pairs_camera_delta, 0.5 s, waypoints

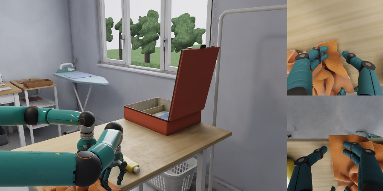R -126 370 992, -3 98 20, -71 12 -69, 40, tips 0 -29 145, 12 28 147, -12 28 147. L -261 334 1112, -4 97 23, 91 -6 42, 36, tips 0 27 146, 12 -26 147, -12 -26 147. Base. Camera 624, -1 -97 -25

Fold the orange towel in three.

R: position x=+0 y=+0 z=+0 rotation rx=-0.1 ry=-0.2 rz=+0.9 grip=+1 thumb thumb_x=+0 thumb_y=+0 thumb_z=+0 index index_x=+0 index_y=+0 index_z=+0 middle middle_x=+0 middle_y=+0 middle_z=+0 | L: position x=-12 y=+8 z=-4 rotation rx=-0.3 ry=+0.0 rz=+0.5 grip=+1 thumb thumb_x=+0 thumb_y=+1 thumb_z=-1 index index_x=+0 index_y=+0 index_z=-1 middle middle_x=+0 middle_y=-1 middle_z=+0 | base forward=+0 left=+0 turn_left=+0.0
